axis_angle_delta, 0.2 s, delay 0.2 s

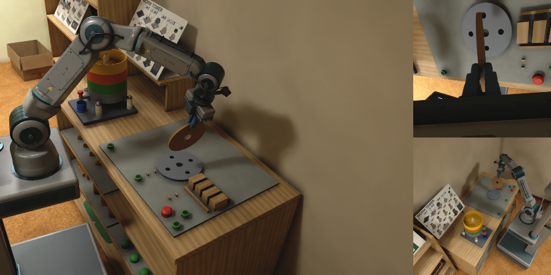R 552 -184 264, -3 33 -94, 11 -94 -33, 7. Camera 21 -1099 942, 45 69 -57, 87 -48 11

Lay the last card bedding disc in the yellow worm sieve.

position: -2.4 11.1 2.3; rotation: 0.99 0.11 -0.11 14.3; gripper: 0.0
